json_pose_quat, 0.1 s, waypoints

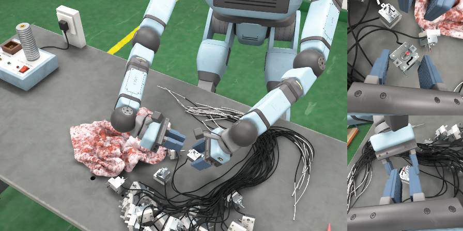R 826 -107 145, -4 92 -39, 100 0 -9, 16. L 810 -52 77, 9 -72 -69, -98 -18 7, 53. Camera 1585 116 1041, -68 -21 -70, -26 97 -4
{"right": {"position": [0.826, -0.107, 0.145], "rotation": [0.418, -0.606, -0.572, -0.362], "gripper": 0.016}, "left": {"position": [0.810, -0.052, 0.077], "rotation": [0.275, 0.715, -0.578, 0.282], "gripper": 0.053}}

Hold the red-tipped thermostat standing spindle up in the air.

{"right": {"position": [0.825, -0.102, 0.143], "rotation": [0.431, -0.588, -0.584, -0.358]}, "left": {"position": [0.808, -0.051, 0.081], "rotation": [0.284, 0.702, -0.597, 0.264], "gripper": 0.043}}
